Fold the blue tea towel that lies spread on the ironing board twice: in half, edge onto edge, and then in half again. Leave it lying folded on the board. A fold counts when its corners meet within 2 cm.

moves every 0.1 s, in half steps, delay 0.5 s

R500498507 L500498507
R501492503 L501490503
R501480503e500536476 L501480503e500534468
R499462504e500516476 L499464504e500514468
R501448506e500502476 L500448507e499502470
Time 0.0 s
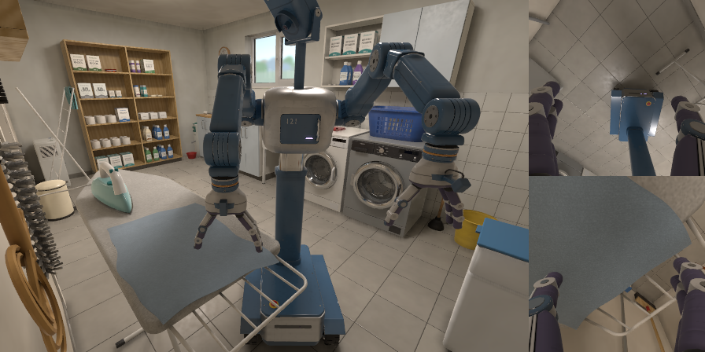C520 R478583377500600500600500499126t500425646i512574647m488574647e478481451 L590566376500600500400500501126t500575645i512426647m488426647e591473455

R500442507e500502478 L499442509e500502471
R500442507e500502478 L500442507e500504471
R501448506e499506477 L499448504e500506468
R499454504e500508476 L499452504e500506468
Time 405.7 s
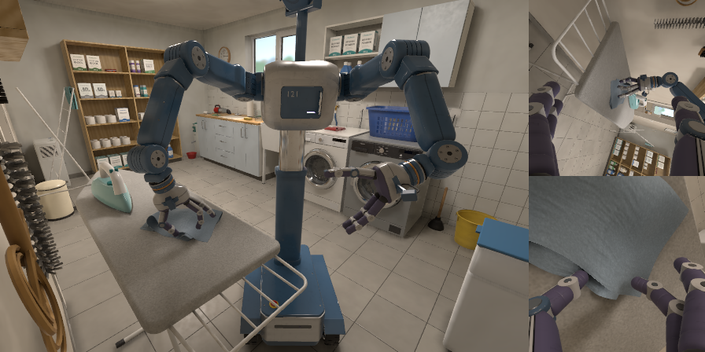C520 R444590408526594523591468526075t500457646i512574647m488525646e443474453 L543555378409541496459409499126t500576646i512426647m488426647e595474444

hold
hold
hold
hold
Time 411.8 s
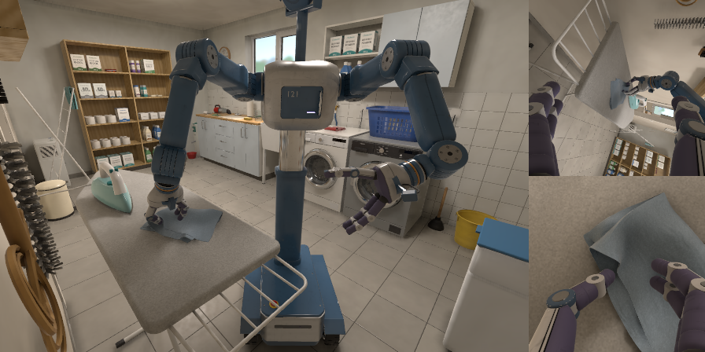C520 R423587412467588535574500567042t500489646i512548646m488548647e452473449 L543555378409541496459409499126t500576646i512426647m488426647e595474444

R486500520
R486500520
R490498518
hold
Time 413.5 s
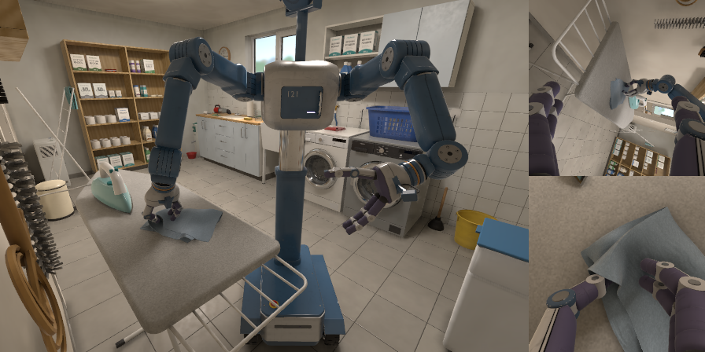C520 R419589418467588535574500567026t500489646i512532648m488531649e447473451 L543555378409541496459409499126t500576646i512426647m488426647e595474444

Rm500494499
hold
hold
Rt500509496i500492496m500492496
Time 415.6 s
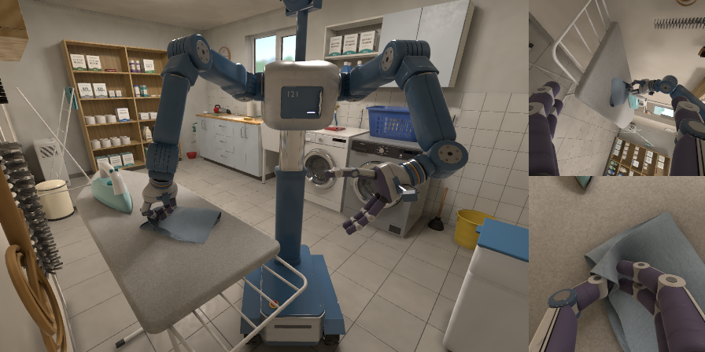C520 R416585419467588535574500567000t500493644i512508645m488507645e445470453 L543555378409541496459409499126t500576646i512426647m488426647e595474444

R475494512499512502500
R483494510
hold
hold
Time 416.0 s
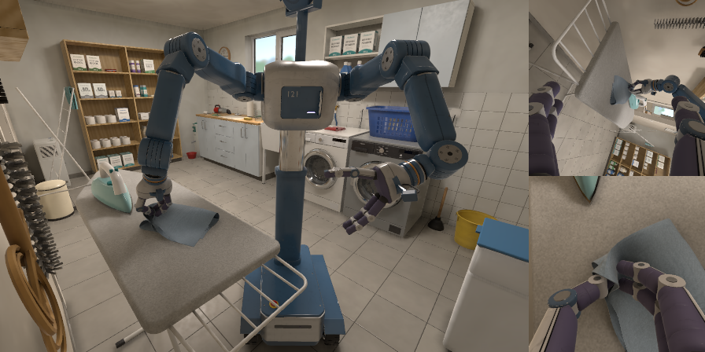C520 R412583419469588537577501563000t500493644i512508645m488507645e442470455 L543555378409541496459409499126t500576646i512426647m488426647e595474444

hold
hold
hold
R505502506500498500500
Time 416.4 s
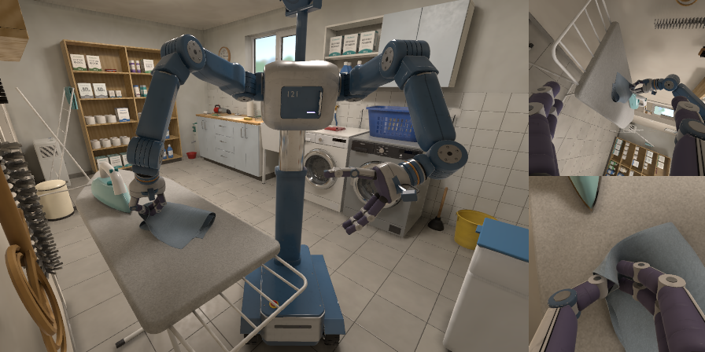C520 R409583420471588538580501559000t500493644i512508645m488507645e440471456 L543555378409541496459409499126t500576646i512426647m488426647e595474444

R515506506500494500500
R522508507502492501500
R523508506501492503500
R521510505500494500500
R518510505500494500500
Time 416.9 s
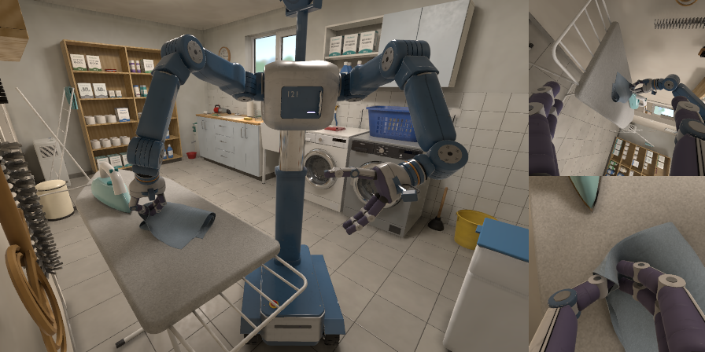C520 R410583420471588538580501560000t500493644i512508645m488507645e440471455 L543555378409541496459409499126t500576646i512426647m488426647e595474444

R517510504500494500500
R517510504499494502500
R509506504
hold
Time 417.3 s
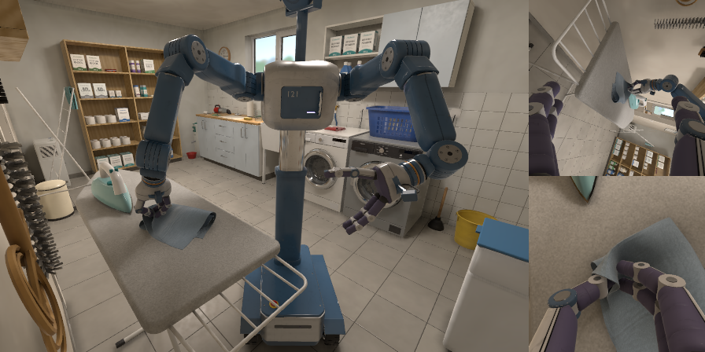C520 R414586419468587537577501564000t500493644i512508645m488507645e444471453 L543555378409541496459409499126t500576646i512426647m488426647e595474444

hold
R497496508
hold
Rt500495502i500510501m500510501
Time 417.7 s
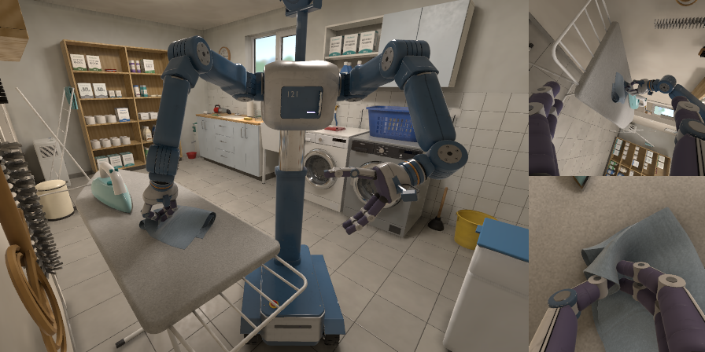C520 R418589419467588535574501567000t500493644i512508645m488507645e447472452 L543555378409541496459409499126t500576646i512426647m488426647e595474444

Ri500513502m500512502
Ri500517504m500516504
Rt500497500i500517504m500517504
Ri500517503m500516503
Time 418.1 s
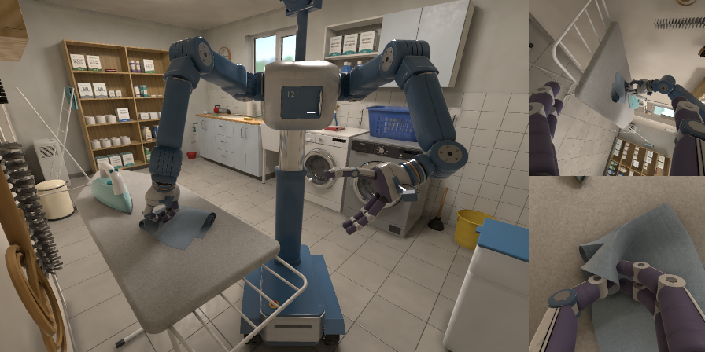C520 R419589418467588535574501567000t500493644i512508645m488507645e447472452 L543555378409541496459409499126t500576646i512426647m488426647e595474444

Ri500515501m500514501
Ri500513500m500513500
Ri500512499m500512499
Ri500512498m500512498
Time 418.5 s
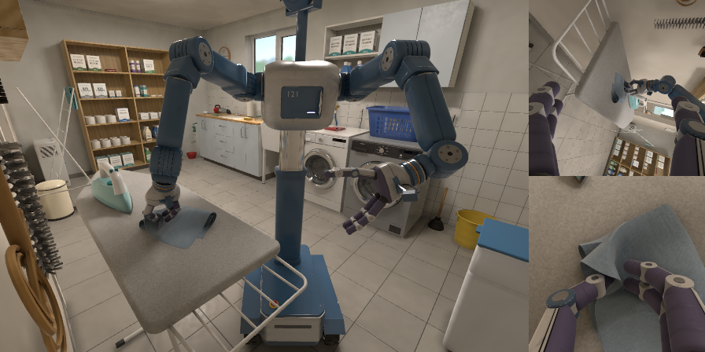C520 R419589418467588535574501567015t500488646i512521648m488520648e447472452 L543555378409541496459409499126t500576646i512426647m488426647e595474444

Ri500512498m500512498
Ri500511498m500512498
hold
Rm500506499
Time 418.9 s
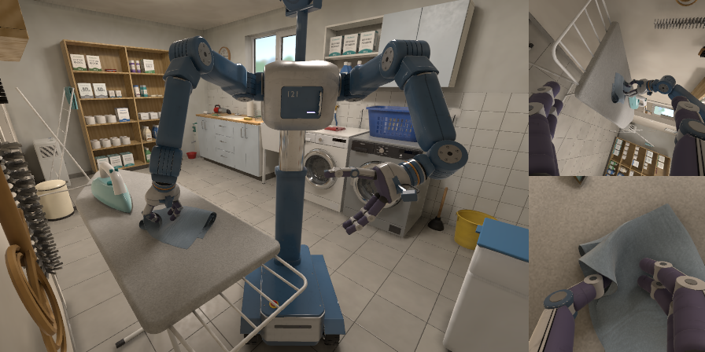C520 R419589418467588535574501567033t500487645i512538650m488537650e447472452 L543555378409541496459409499126t500576646i512426647m488426647e595474444

hold
R498496503
R504492491
R511488481
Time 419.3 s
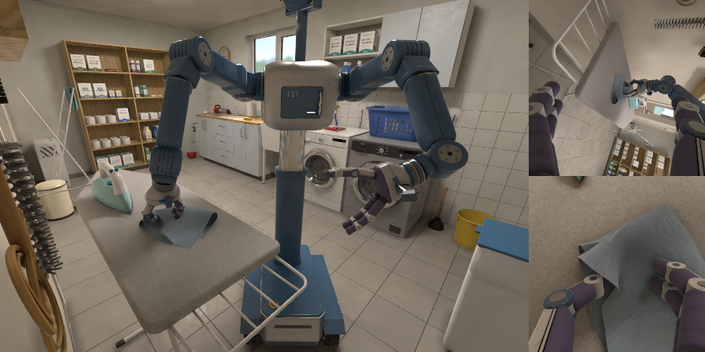C520 R419589418467588535574501567046t500487645i512551647m488550648e447472452 L543555378409541496459409499126t500576646i512426647m488426647e595474444

R517484475498504499500
R517482478498508496500
R518480481495514494500
R518480484494516491500
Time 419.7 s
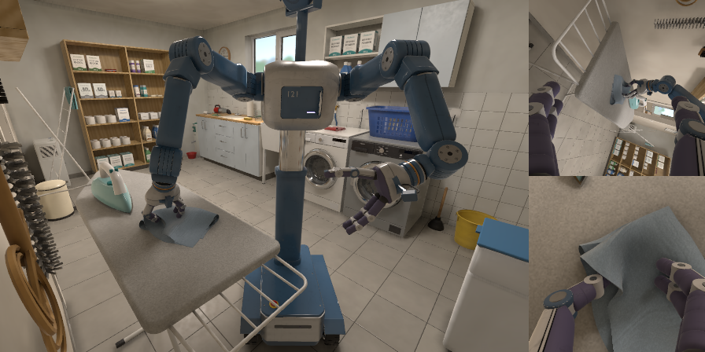C520 R419589418467588535574501567049t500487645i512554647m488554647e448472451 L543555378409541496459409499126t500576646i512426647m488426647e595474444

R520478485492518490500
R520478485491520489500
R520478485492520490500
R516482487493518493500
